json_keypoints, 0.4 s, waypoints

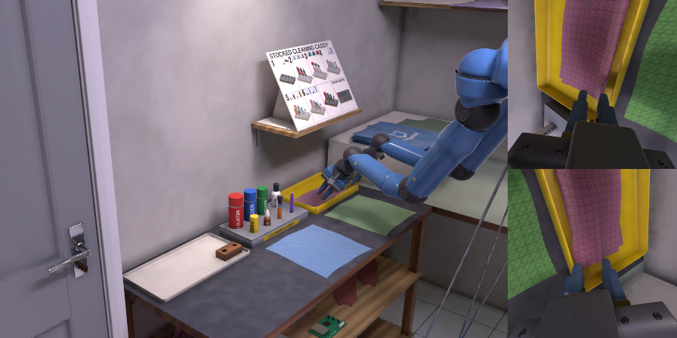R 683 -180 68, 55 0 -83, 83 0 55, 28. L 681 27 67, 55 1 -83, -83 -1 -55, 18. Base. Camera -414 1703 938, 61 -71 -36, -76 -66 0
{"right": {"points": [616.8, -179.8, 168.0, 662.9, -179.8, 54.6, 703.2, -179.7, 81.2]}, "left": {"points": [614.9, 26.2, 166.9, 665.6, 26.7, 56.5, 696.9, 27.1, 77.3]}, "base": [0.0, 0.0, 0.000]}

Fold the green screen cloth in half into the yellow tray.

{"right": {"points": [587.4, -175.4, 197.8, 609.7, -175.8, 76.1, 664.8, -175.6, 101.2]}, "left": {"points": [586.8, 30.1, 197.2, 608.7, 30.4, 75.4, 664.0, 31.1, 100.5]}, "base": [0.0, -0.1, 0.000]}
